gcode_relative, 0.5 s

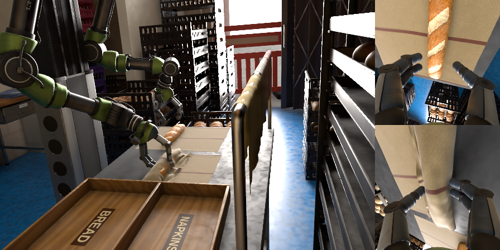R 307 -110 35, 42 0 -91, -91 1 -42, 46, tips 0 -32 145, 12 31 146, -12 31 146. L 218 267 86, 21 0 -98, -98 0 -21, 60, tips 0 39 145, 12 -38 147, -12 -38 146. Base. Camera 717 -1063 470, -29 91 -29, 96 28 -8

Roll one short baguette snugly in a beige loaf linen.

T1 G91 G1 X-1.4 Y0.4 Z-1.9 A0.0 B0.0 C0.0 S30.2
T1 M100 (thumb) 0.0 2.8 -1.9
T1 M100 (index) 0.0 -2.3 -1.0
T1 M100 (middle) 0.0 -2.3 -1.0
T2 G91 G1 X0.0 Y0.0 Z0.0 A0.0 B0.0 C0.0 S60.2
